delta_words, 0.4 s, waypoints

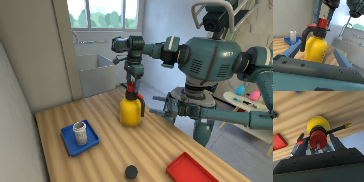R 1 305 580, 0 100 0, -50 0 87, 73. L 118 384 550, -97 -1 24, 24 0 97, 110. Base. Camera 534, 4 50 87, 100 -7 0

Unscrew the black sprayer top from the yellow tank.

R down 12 cw 43 B500500500
